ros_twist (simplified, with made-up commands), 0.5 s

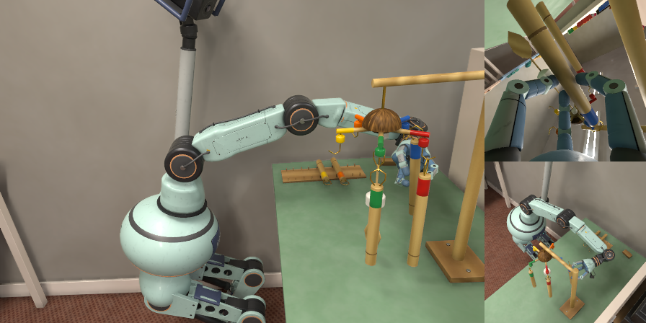R 580 -217 202, -36 -93 -10, 38 -24 89, 24, tips 0 -19 145, 22 13 146, -15 7 144. Base. Camera 213 -1007 641, -6 91 -42, 100 2 -9

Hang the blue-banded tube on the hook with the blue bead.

twist: {linear: {x: -0.003, y: -0.008, z: 0.002}, angular: {x: -0.04, y: 0.01, z: -0.02}}
gripper: {position: 0.010}
thumb: {thumb_x: 0.000, thumb_y: -0.004, thumb_z: 0.002}
index: {index_x: 0.006, index_y: 0.003, index_z: 0.002}
middle: {middle_x: -0.004, middle_y: 0.003, middle_z: 0.003}
cmd_vel: {linear: {x: 0.000, y: 0.000}, angular: {z: 0.000}}
